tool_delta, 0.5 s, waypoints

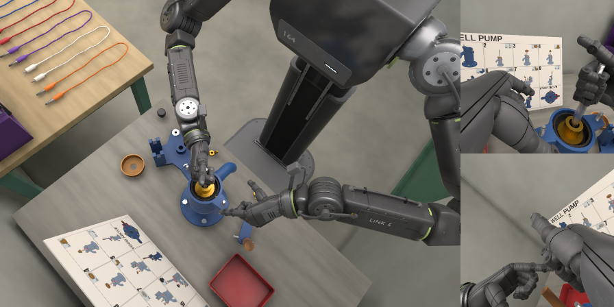R 48 652 198, 82 -2 -58, -58 -1 -82, 0, tips 55 80 66, 19 39 46, 4 37 43, -11 36 41, -24 32 46. L 80 693 176, -54 67 51, 69 0 73, 61, tips 13 11 103, 13 -89 104, 5 -36 62, -8 -33 56, -18 -33 50. Base. Camera 962, 9 92 38, 100 -9 0

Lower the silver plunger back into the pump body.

R538499500500498502500t499500500i500504501m500504502r500502497l500500498 L500501500500500500501t500501500i500500500m500500500l500500500 B500500500
